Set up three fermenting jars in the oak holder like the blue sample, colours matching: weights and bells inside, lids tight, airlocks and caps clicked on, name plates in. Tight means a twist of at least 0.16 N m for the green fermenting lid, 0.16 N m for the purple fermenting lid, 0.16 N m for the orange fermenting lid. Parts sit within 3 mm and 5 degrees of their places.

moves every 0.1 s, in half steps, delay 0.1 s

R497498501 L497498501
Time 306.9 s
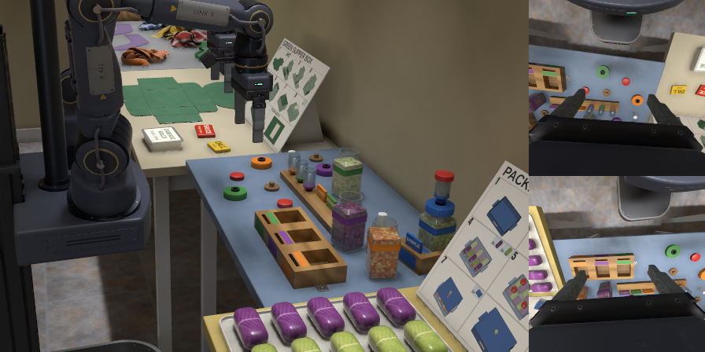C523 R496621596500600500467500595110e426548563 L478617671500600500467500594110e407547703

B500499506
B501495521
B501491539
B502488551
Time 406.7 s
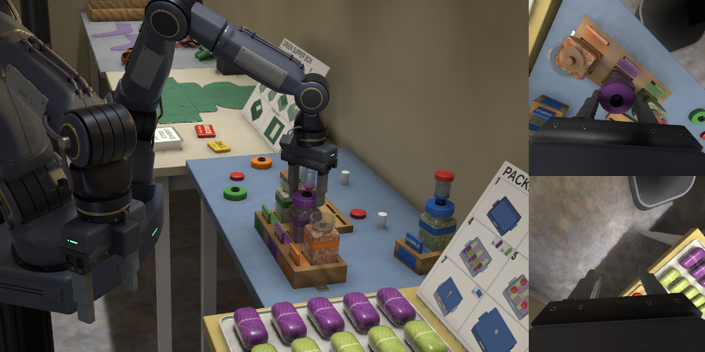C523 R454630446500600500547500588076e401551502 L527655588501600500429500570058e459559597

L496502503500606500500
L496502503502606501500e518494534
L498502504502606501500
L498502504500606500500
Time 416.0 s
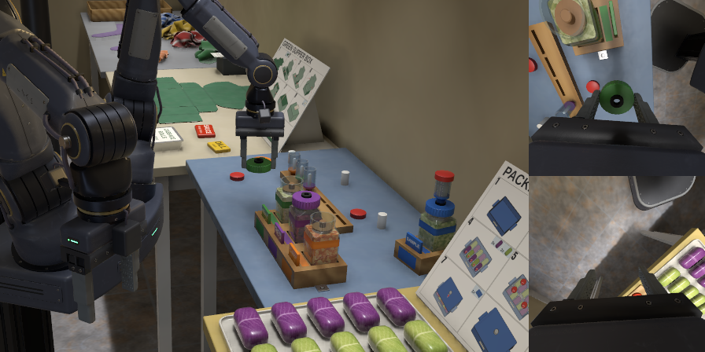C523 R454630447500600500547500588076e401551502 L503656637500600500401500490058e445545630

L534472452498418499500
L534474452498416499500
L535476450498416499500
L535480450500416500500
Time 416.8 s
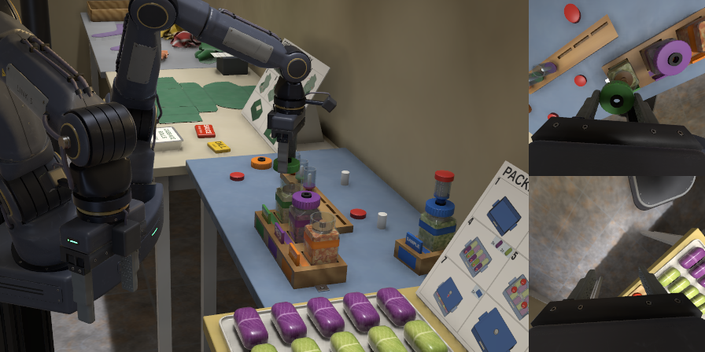C523 R454630446500600500547500588076e401551502 L518647614500600500478500403058e449557595

L505514494498472499500
L500504500500492500500
hold
hold
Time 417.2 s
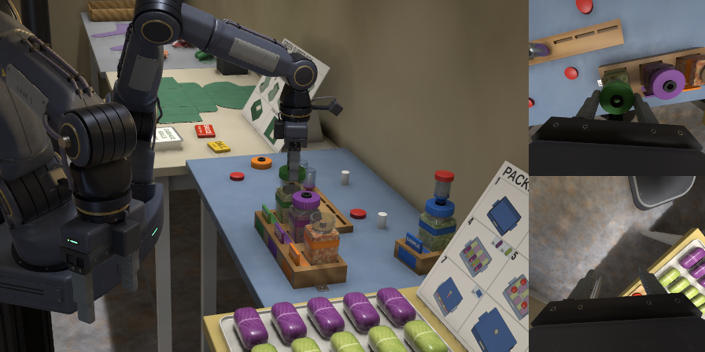C523 R454630446500600500547500588076e401551502 L520650611500600500502500400058e452561590

L499504502500488500500e505514482
L499510502500476500500e507528465
L499514502500482500500e508528468
L498514504e507520479
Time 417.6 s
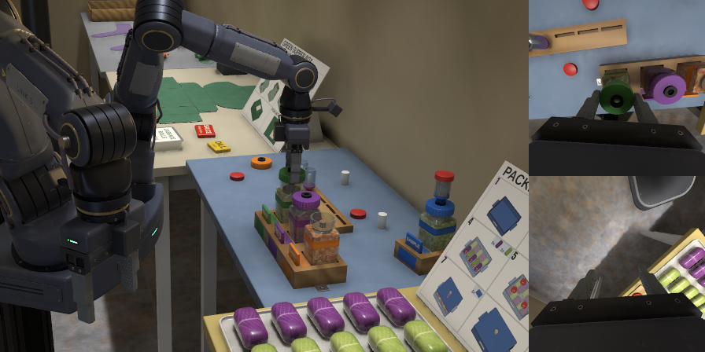C523 R454630446500600500547500588076e401551502 L521652611500600500513500401058e452563586

Le504510488
L498502504
hold
hold
L499506502
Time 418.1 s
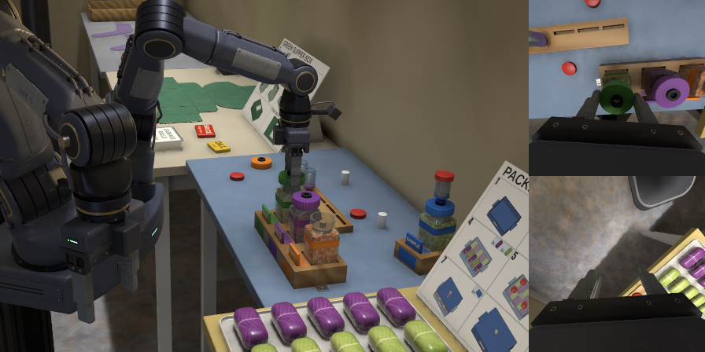C523 R454630446500600500547500588076e401551502 L520653611500600500514500401058e453566583

L499514502500502500500
L499510502500516500500
L499502502500538500500
L499502502500566500500
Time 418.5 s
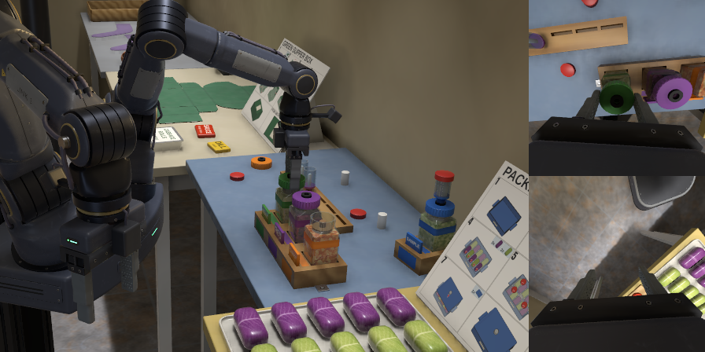C523 R454630446500600500547500588076e401551502 L520655611500600500509500400058e454566584

L499504502500592500500
L499504502500602500500
L499504502500606500500
L499504502500606500500
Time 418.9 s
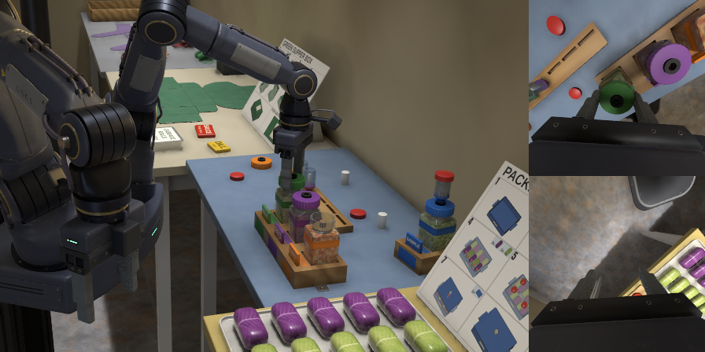C523 R453630446500600500547500588076e401551502 L520655611500600500451500413058e454560592

L499504502498604499500
L499504502498606499500
L499504502501606498500
L499504502500608500500e507484547
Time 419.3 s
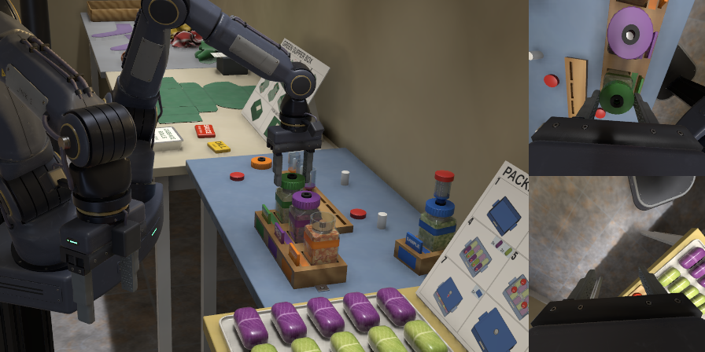C523 R454630446500600500547500588076e401551502 L520655611500600500404500472058e455555603

L499504502498608499500
L499502502498606499500
L499502502498604499500
L499502502498604499500
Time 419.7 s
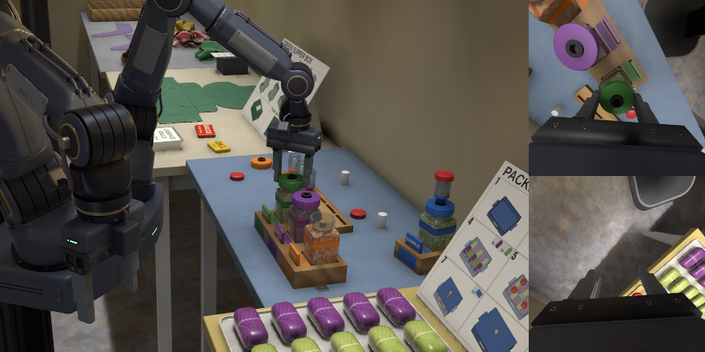C523 R454630446500600500547500588076e401551502 L520655611500600500413500549058e457551614

L499502502500606500500
L499502502500604500500
L499502502498604499500
L497502501498604499500e509500531
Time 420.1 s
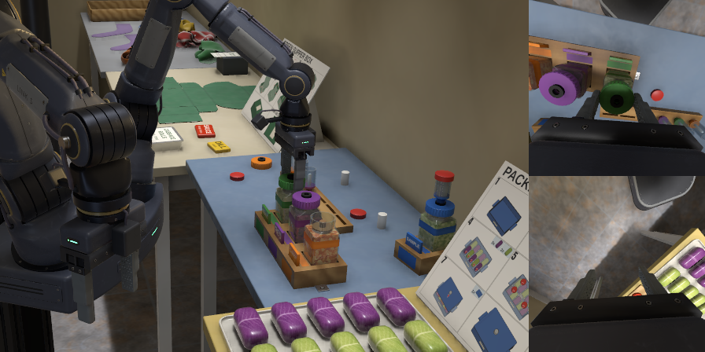C523 R454630446500600500547500588076e401551502 L520655611500600501472499596058e459550624

L497502501500604500500
L499502502500606500500
L499502502500604500500
L499502502500604500500
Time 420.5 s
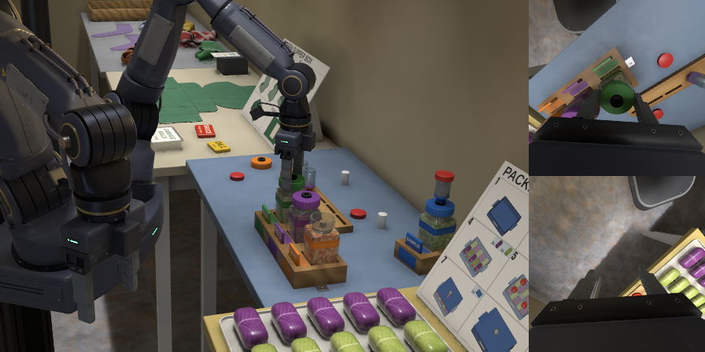C523 R454630446500600500547500588076e401551502 L520656611500600500547500588058e461550631

L499502502500604500500
L499502502500604500500
L499502502500604500500
L499502502500604500500
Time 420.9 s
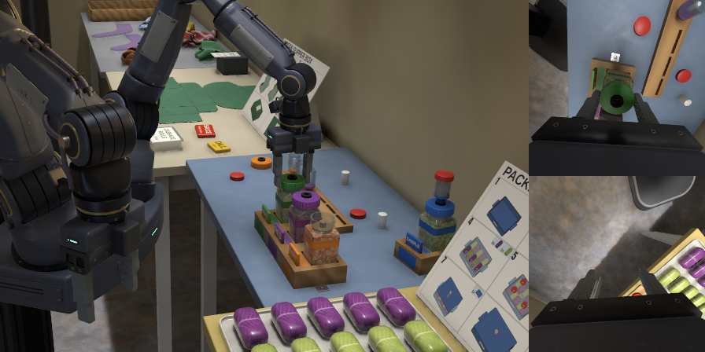C523 R454630447500600500547500588076e401551502 L520656611500600500595500530058e463551637

L499502502500604500500e508506515
L499502502500606500500
L499502502500606500500
L499502502500606500500
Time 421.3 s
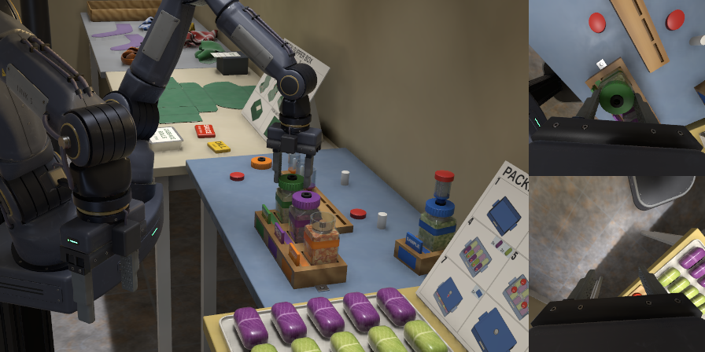C523 R454630446500600500547500588076e401551502 L520656611500600500589500455058e464552642

L499502502501602498500
L499502502501592498500
L499502502500576500500
L499502502500546500500
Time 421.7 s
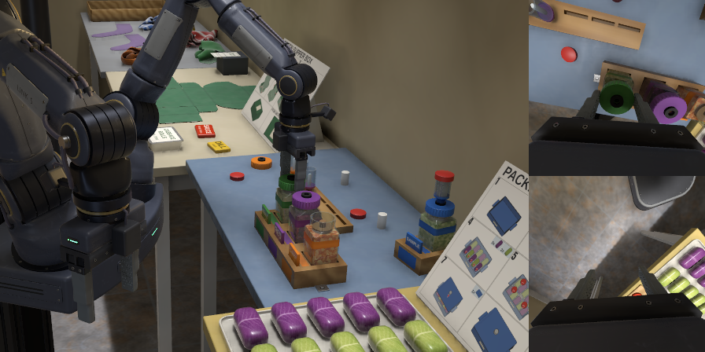C523 R454630447500600500547500588076e401551502 L520656611500600500535500406058e466553646

hold
hold
hold
L499500502500500500500
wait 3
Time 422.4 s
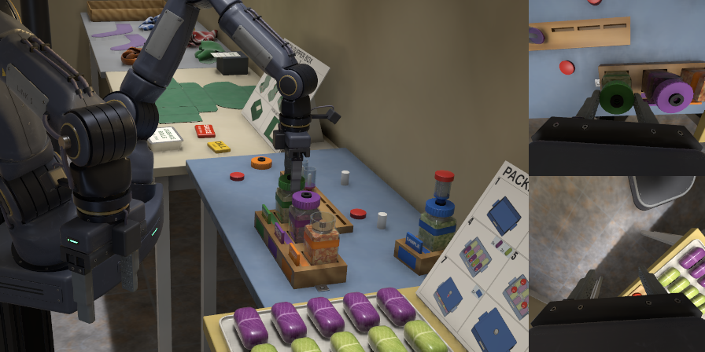C523 R454630447500600500547500588076e401551502 L520656611500600500517500401058e466554647

hold
hold
hold
hold
L499498502500500500516
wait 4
L497500501
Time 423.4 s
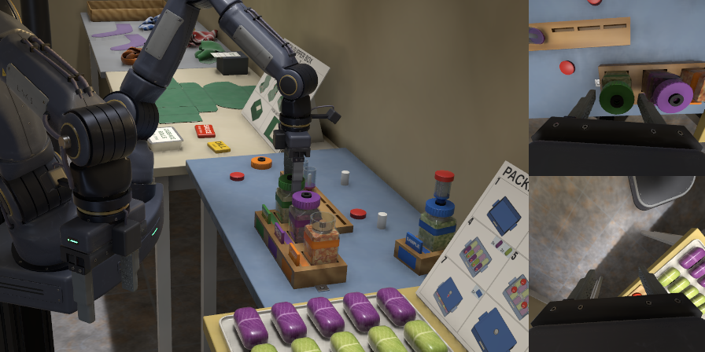C523 R454630447500600500547500588076e401551502 L521656611500600500517500401074e466554647

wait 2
L499496502
L499476502
L498458508500496500500
L492456541501468498500
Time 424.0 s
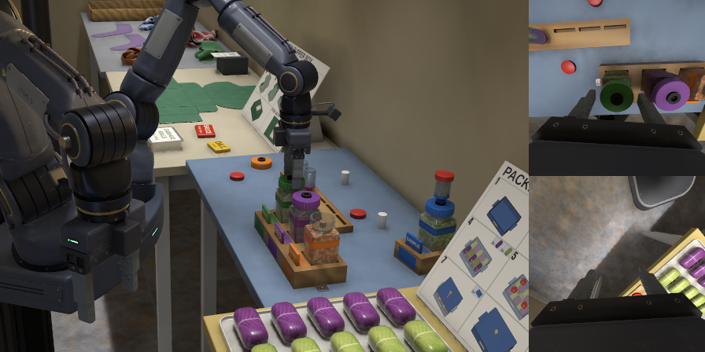C523 R454630447500600500547500588076e401551502 L521653611500600500517500402074e465553647

L485466578500438500500
L481484603500422500500
L481502607500420500500
L482512610500420500500
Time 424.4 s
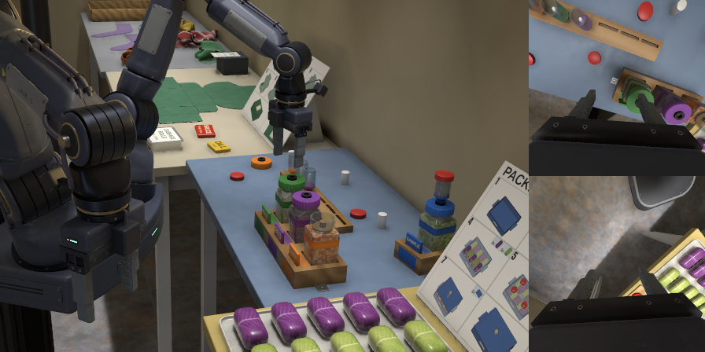C523 R453630447500600500547500588076e401551502 L518647628500600500559500419074e456550653

L481516607500422500500
L481520607500422500500
L481522607500420500500
L480524604500420500500
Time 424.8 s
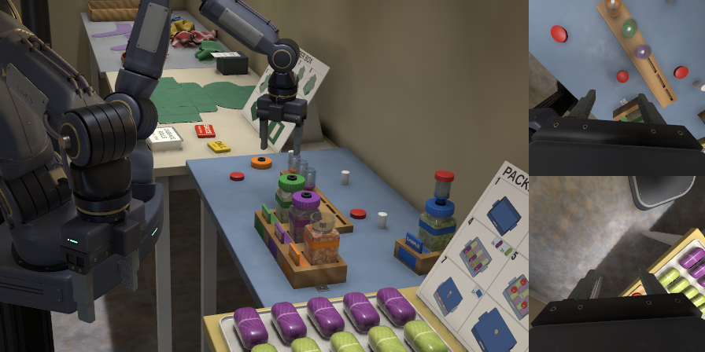C523 R454630447500600500547500588076e401551502 L514651651500600500595500467074e449549659

L480524604500422500500
L481528607500420500500
L481530603502422501500
L483532604502420501500
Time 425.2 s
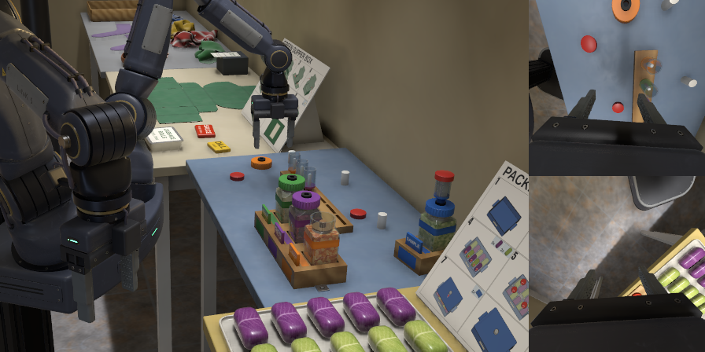C523 R454630447500600500547500588076e401551502 L510657674500600499596500527074e449550661

L482532601500422500500
L482536601500422500500
L481540598500424500500
L482546592500424500500
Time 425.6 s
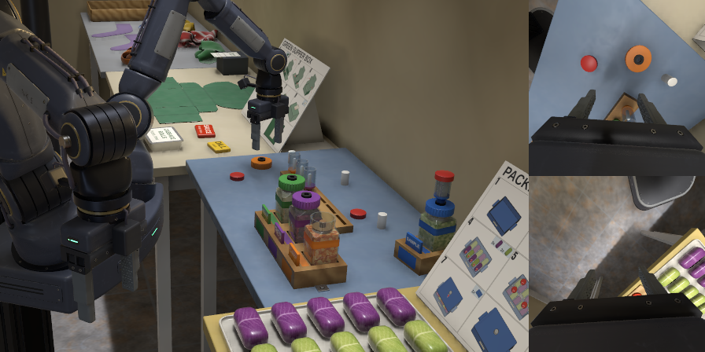C523 R454630447500600500547500588076e401551502 L507665696500600499564501576074e456554663

L485548582501430498500e556538518
L489544557503446499500e547532513
L493532530502466501500
L495518513500482500500
